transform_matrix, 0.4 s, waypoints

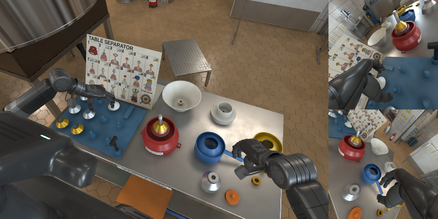R 397 -328 195, 1 0 -100, 86 50 1, 26, tips 15 26 124, 24 67 125, 7 67 125, -10 41 66, -21 40 59. L 454 277 118, 0 0 -100, -71 70 0, 69, tips 15 -5 125, 24 -89 125, 6 -89 126, -9 -40 66, -22 -39 60. Base. Camera 62 -188 810, 56 23 -79, 39 -92 1
right matrix: -0.505 0.863 0.007 0.397 0.863 0.505 0.000 -0.328 -0.003 0.006 -1.000 0.195; gripper: 0.026; thumb: 0.015 0.026 0.124; index: 0.024 0.067 0.125; middle: 0.007 0.067 0.125; ring: -0.010 0.041 0.066; little: -0.021 0.040 0.059
left matrix: -0.703 -0.711 0.002 0.454 -0.711 0.703 -0.001 0.277 -0.001 -0.002 -1.000 0.118; gripper: 0.069; thumb: 0.015 -0.005 0.125; index: 0.024 -0.089 0.125; middle: 0.006 -0.089 0.126; ring: -0.009 -0.040 0.066; little: -0.022 -0.039 0.060
base: 0.000 0.000 0.000

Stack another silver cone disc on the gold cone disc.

right matrix: -0.505 0.863 0.007 0.397 0.863 0.505 0.000 -0.328 -0.004 0.006 -1.000 0.195; thumb: 0.014 0.027 0.124; index: 0.025 0.068 0.125; ring: -0.010 0.041 0.065
left matrix: -0.702 -0.712 0.002 0.449 -0.712 0.702 0.001 0.382 -0.002 0.000 -1.000 0.066; thumb: 0.015 -0.006 0.124
